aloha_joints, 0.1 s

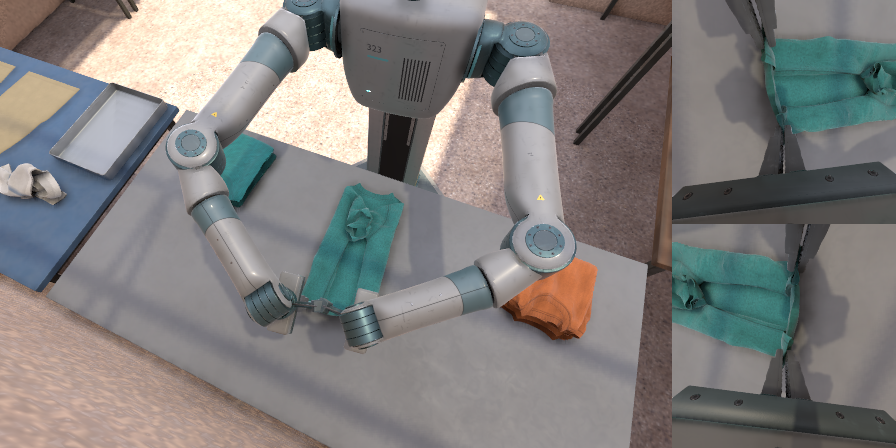R joints 89 17 -104 69 105 -83 -44, 667 -83 66, -21 3 -98, 97 8 -21, 6. L joints 86 18 -98 74 100 -84 -32, 652 73 65, -21 -6 -98, -98 -6 21, 4. Torso joints 698. Base. Camera 793 110 979, -37 -18 -91, -32 95 -6
[1.497, 0.323, -1.702, 1.285, 1.753, -1.469, -0.566, 0.03, 1.554, 0.288, -1.811, 1.205, 1.832, -1.441, -0.772, 0.05, 0.698, 0.000, 0.000, 0.000]

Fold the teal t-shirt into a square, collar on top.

[1.504, 0.333, -1.703, 1.319, 1.747, -1.465, -0.547, 0.00, 1.563, 0.304, -1.811, 1.246, 1.827, -1.431, -0.744, 0.06, 0.698, 0.000, 0.000, 0.000]
